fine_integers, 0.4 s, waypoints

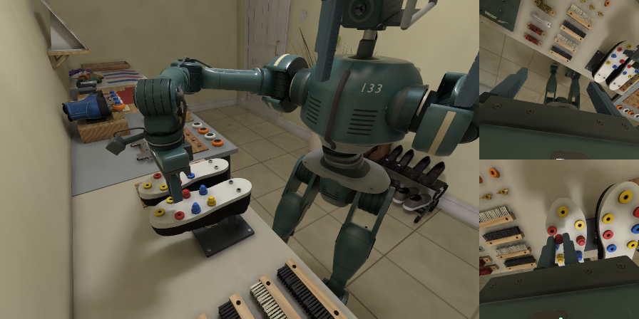R 533 -161 204, 0 1 -100, -27 -96 -1, 15. L 471 152 482, 0 0 -100, 0 -100 0, 110. Base. Camera 728 203 527, -63 -58 -52, -68 74 1
53281,-16093,20448,-31066,4262,48,1484,47057,15160,48161,-31413,6,-9,11000,0,0,0

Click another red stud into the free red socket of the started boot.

53914,-14742,19673,-31038,4258,-17,0,47037,15148,48140,-31416,2,-5,11000,-3,-2,0
